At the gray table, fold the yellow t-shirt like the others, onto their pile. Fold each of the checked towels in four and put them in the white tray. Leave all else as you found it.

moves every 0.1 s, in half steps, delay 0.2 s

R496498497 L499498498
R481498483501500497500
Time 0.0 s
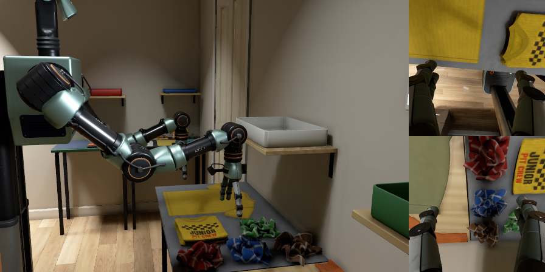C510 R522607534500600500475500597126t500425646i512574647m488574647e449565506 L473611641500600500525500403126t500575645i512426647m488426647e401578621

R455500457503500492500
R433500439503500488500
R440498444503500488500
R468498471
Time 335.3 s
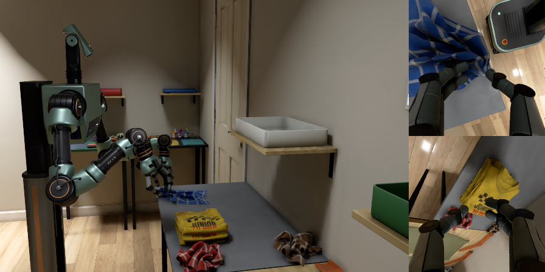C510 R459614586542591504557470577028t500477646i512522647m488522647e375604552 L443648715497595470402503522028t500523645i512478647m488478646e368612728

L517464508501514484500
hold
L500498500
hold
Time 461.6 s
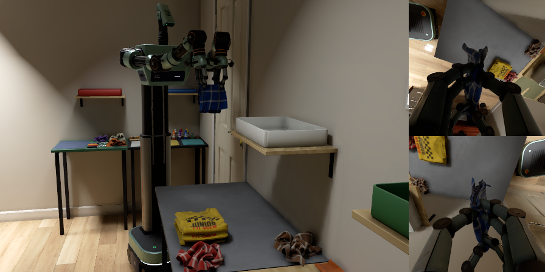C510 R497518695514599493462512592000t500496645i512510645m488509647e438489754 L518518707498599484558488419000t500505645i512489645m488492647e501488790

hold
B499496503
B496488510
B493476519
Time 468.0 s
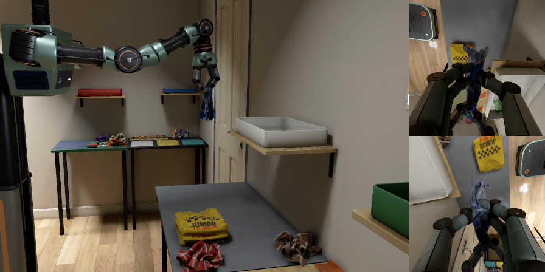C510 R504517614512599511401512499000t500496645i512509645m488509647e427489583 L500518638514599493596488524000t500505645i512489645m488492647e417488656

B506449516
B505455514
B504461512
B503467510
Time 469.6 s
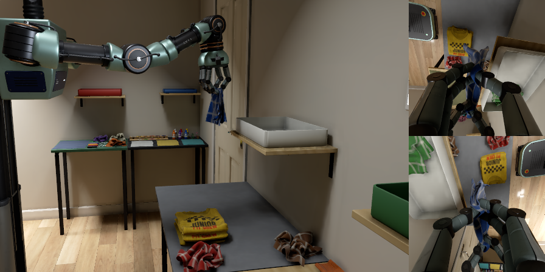C510 R513517591511599511401512491000t500496645i512509645m488509647e439489552 L507518615515599494594488532000t500505645i512489645m488492647e424488623

hold
hold
hold
hold
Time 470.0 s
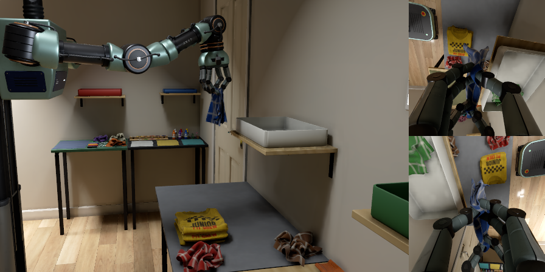C510 R513517591511599511401512491000t500496645i512509645m488509647e440489551 L507518615515599494594488532000t500505645i512489645m488492647e424488623

hold
hold
hold
hold
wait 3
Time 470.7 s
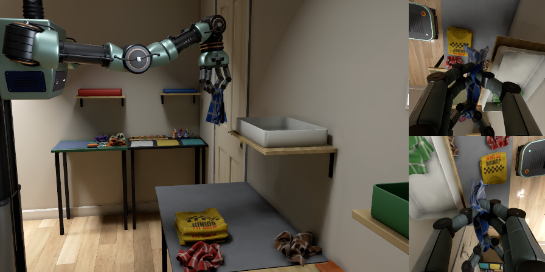C510 R513517591511599511401512491000t500496645i512509645m488509647e440489551 L507518615515599494594488532000t500505645i512489645m488492647e424488623

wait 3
R492518497501500502500 L491518500499500503500
R488538499499500503500 L488538499
R488550499500498504500 L488548499499500503500
R488548499500498504500 L490546498499500503500
R489548496500500504500 L490546498498500505500
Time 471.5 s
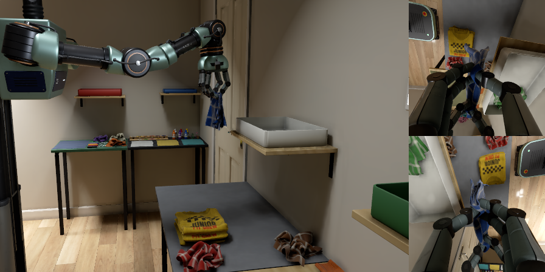C510 R512522591509599511401510491000t500496645i512509645m488509647e439492552 L506523615513599494594490532000t500505645i512489645m488492647e423491622

R488546499500500504500 L488546497498500505500
R488546499 L487546500498500505500
R488544499499498503500 L488544499
R490528498499498503500 L491528500
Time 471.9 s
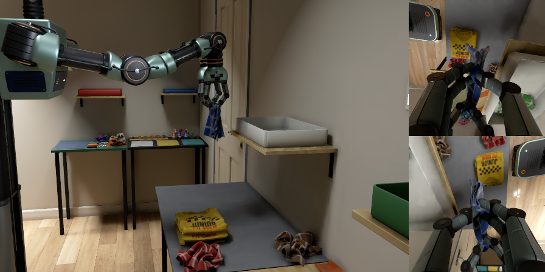C510 R510533591506599511401507490000t500496645i512509645m488509647e438498551 L505533615510599492595493532000t500505645i512489645m488492647e422497622

R493508499
L496496500500500500500
hold
hold
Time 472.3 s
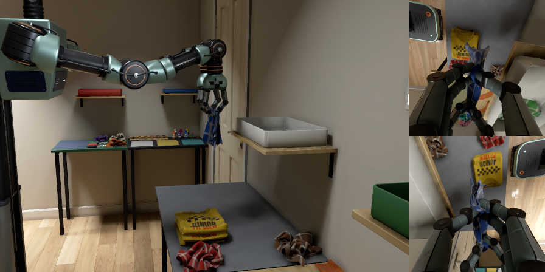C510 R509538591504599511401505489000t500496645i512509645m488509647e437501551 L504538615509599492595494532000t500505645i512489645m488492647e421500622

hold
B504500500
B512498500
B523497500
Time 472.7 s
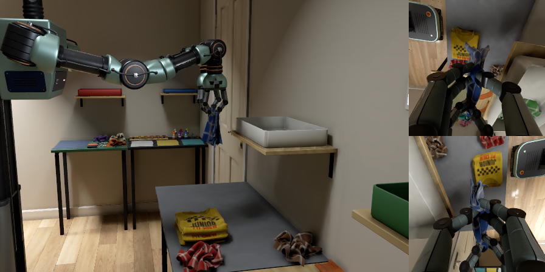C510 R509538591504599511401505489000t500496645i512509645m488509647e437501551 L504538615508599492595495532000t500505645i512489645m488492647e422500622

B533496500
B541495500
B547493499
B551493499
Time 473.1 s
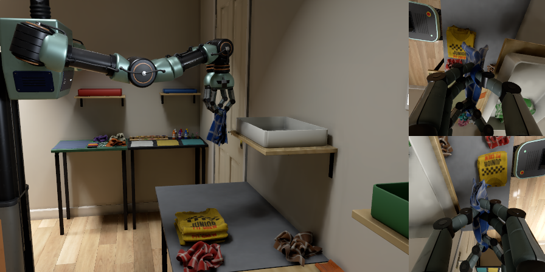C510 R519538592505599511401506489000t500496645i512509645m488509647e446500552 L514538615509599492595494532000t500505645i512489645m488492647e430499623

B552493500
B550494500
B548494500
B543494500
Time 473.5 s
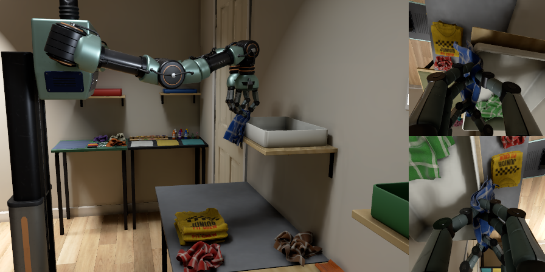C510 R542538594504599511401505489000t500496645i512509645m488509647e466501553 L537538617508599492595495532000t500505645i512489645m488492647e451499625

B536495500
B526496500
B516498500
hold
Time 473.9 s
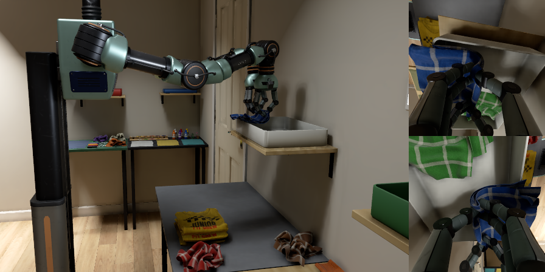C510 R559538595504599511401505489000t500496645i512509645m488509647e484501555 L554538618508599492595495532000t500505645i512489645m488492647e469500626

hold
hold
L491498500
hold
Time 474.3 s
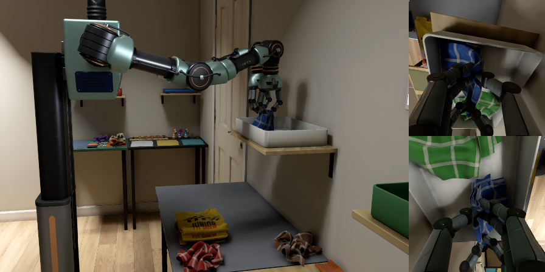C510 R560538595504599511401505489000t500496645i512509645m488509647e488502556 L556538618508599492595495532000t500505645i512489645m488492647e473501626

hold
R504502498
hold
hold
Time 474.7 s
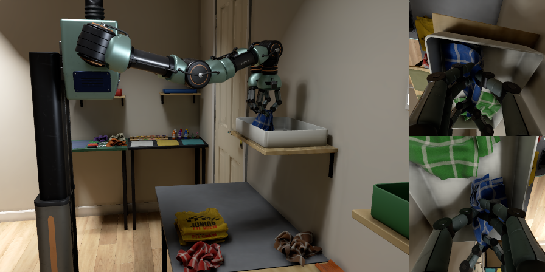C510 R561538595504599511401505489000t500496645i512509645m488509647e488501555 L556538619508599492595495532000t500505645i512489645m488492647e473499626

hold
hold
hold
R512504501501500493500 L511504504503500492500
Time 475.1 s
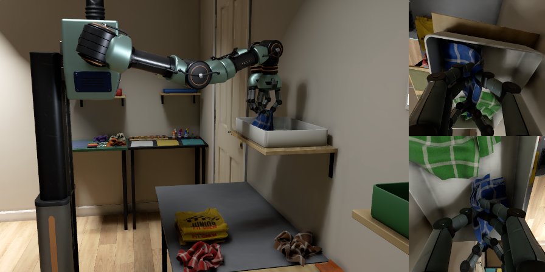C510 R561538595504599511401505489000t500496645i512509645m488509647e488501555 L555538618508599492595495532000t500505645i512489645m488492647e473500626

R524508504501500484500 L523508507505498487500
R528512507502502481500 L528512507507498481500
R526512508502502481500 L528512507507498481500
R528516507502500481500 L528516507505500482500
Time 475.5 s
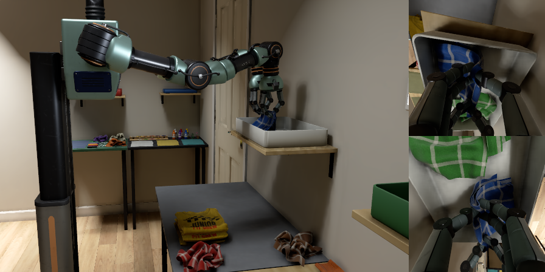C510 R564539596511599512401512489000t500496645i512509645m488509647e488502555 L559539619514599494594488532000t500505645i512489645m488492647e473500626

R528520507502500481500 L528518507505500482500
R527524505503500483500 L526524508505500482500
R527526505504500485500 L525526506504500485500
R526528503504502485500 L525528506504498485500
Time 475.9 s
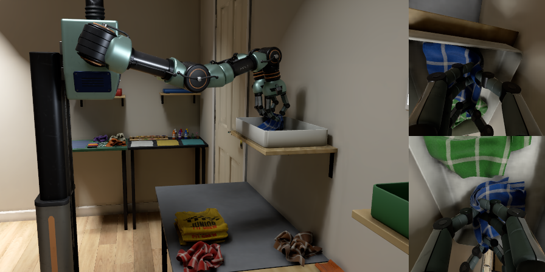C510 R571543598523596513404525490000t500496645i512509645m488509647e487504556 L566543621527596498591475532000t500505645i512489645m488492647e472503626

R522528505503502483500 L523528507504498485500
R518530505503500483500 L518532505506500484500
R515528504501500484500 L515528504506500484500
R509518500 L507516501
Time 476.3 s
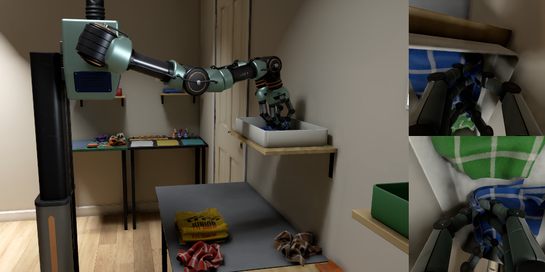C510 R578550599534593515407535492000t500496645i512509645m488509647e487506555 L573550622537593501588465532000t500505645i512489645m488492647e471505626

hold
R496496497501500497500
hold
hold
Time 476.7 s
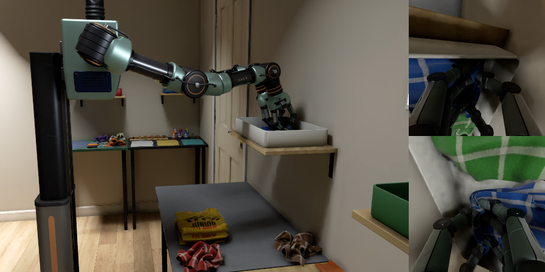C510 R580553600539591515409540492000t500496645i512509645m488509647e486508556 L575553623542591502586460531000t500505645i512489645m488492647e471507625

hold
Rt500521487i500486494m500479490 Lt500478486i500515493m500520490
Rt500508493i500495497m500491494 L496498500t500491493i500507497m500509495
Rt500490499i500507500m500506498 Lt500510499i500494500m500493499
Rt500481501i500513502m500514500 Lt500519501i500488501m500485500
Rt500479502i500515502m500516501 Lt500520502i500486502m500483501
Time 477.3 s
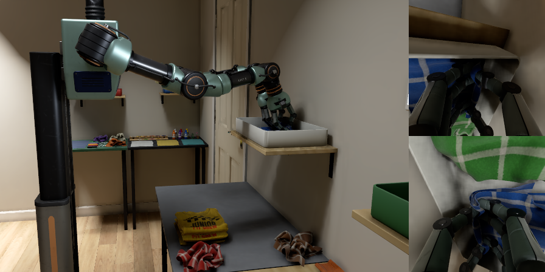C510 R580553600539591515409541492000t500496645i512509645m488509647e485510556 L575553623542591502586460531000t500505645i512489645m488492647e471507625

Rt500487501i500509501m500511501 L493498499t500512501i500492501m500489500
Rt500496500m500504500 Lt500504500m500496500
hold
L496496500
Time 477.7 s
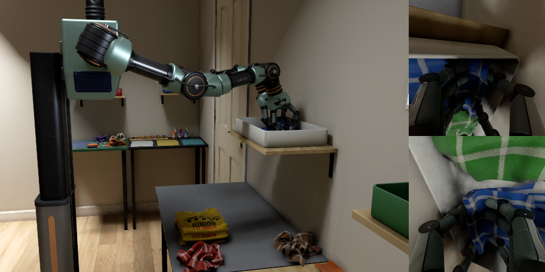C510 R580553600540591515409541492030t500476645i512523646m488523647e485510556 L575553623542591502586460531030t500524646i512477647m488477647e471507625

R497498499
R497496499 L496496502
R497494499 L498496501
R497494499 L497494499
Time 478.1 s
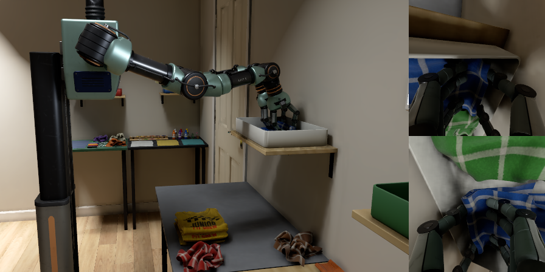C510 R580553600539591515409541492031t500475645i512523646m488523647e485509556 L575553623542591502586460531031t500525645i512477646m488476647e471507625

R497494499 L496492500
R497492499 L496492500
R495490498 L496490500
R495486498 L494486501
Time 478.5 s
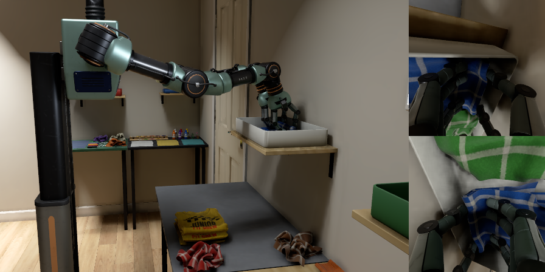C510 R581552600540591515409541492031t500475645i512523646m488523647e486508555 L576552623542591502586460531031t500525645i512477646m488476647e471506626

R495478498 L494478501
R495466498 L493468499
R495458498 L493456499
R493452499 L492450497
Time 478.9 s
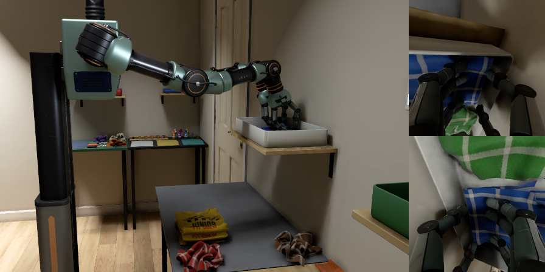C510 R581550600539591515409541492031t500475645i512523646m488523647e486507556 L576550623542591502586460531031t500525645i512477646m488476647e471505626

R490448498 L490448498
R486448493500500504500 L482450500499500503500
R475452481501500511500 L469452506495500509500
R468450471501500515500 L459450511493502514500
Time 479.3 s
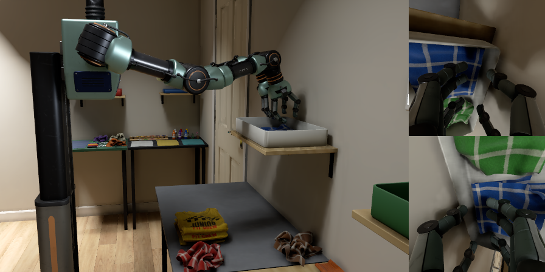C510 R580541600540591515409541492031t500475645i512523646m488523647e487505556 L575541623542591502586460531031t500525645i512477646m488476647e472503625

R463454464500498520500 L452452512492502517500
R462452467499498521500i500499500 L451452512492502517500
R462450467499498521500 L451452512491500518500
R469458473500498518500 L459460511492500515500
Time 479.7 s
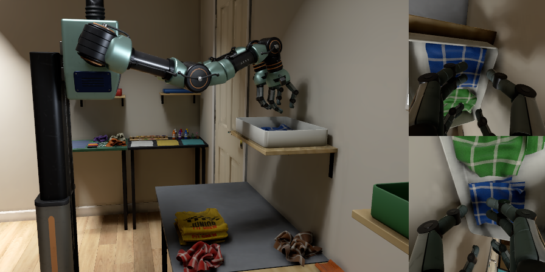C510 R575531595530594516406532492031t500475645i512523646m488523647e488503554 L568531624534594498589468532031t500525645i512477646m488476647e472502627

R482476484 L476478505
L490494502
R495500498
hold
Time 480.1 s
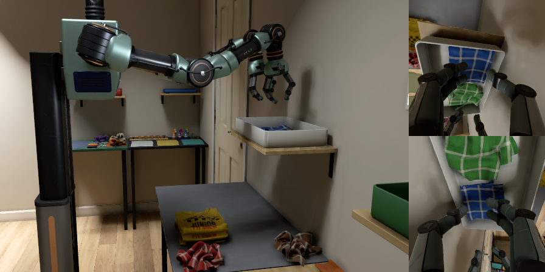C510 R569523590519597516403521491030t500475645i512523646m488523647e490500552 L561524627525597494592478533031t500525645i512477646m488476647e473500629

hold
R499502494501516502500t500493500i500508500m500507500
R502504486504530503500
R505506482504536505500
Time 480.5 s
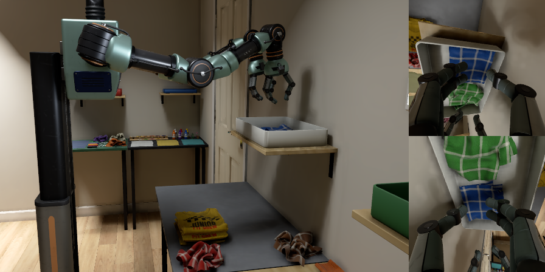C510 R569524590519597516403521491030t500475645i512523646m488523647e490500552 L561524627525597494592479533031t500525645i512477646m488476647e473500630

R505506482504536505500
R505506482504536505500
R503506483504536503500
R502506486504536503500
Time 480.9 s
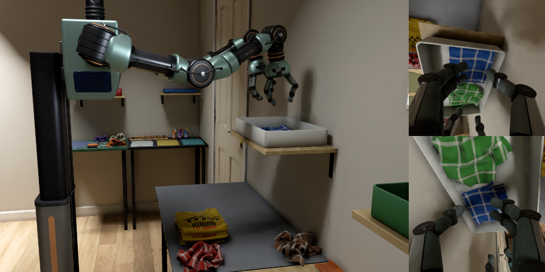C510 R571525587520597514403518514044t500469645i512530646m488530647e491500551 L561524627525597494592479533031t500525645i512477646m488476647e473500630

R502504486504536503500
R504504485504536505500
R504506485504536505500
R503506483504536503500
